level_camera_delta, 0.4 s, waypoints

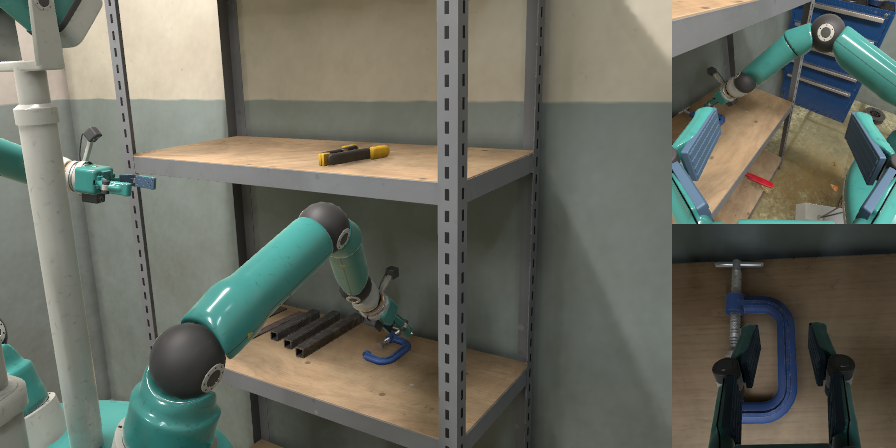R 120 641 1473, 43 69 58, 81 0 -59, 39. L -399 243 1314, 97 15 -19, -18 -8 -98, 96. Camera 717, -1 25 97, 100 4 0

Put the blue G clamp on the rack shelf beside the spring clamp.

R508553508500499500500 L500500500
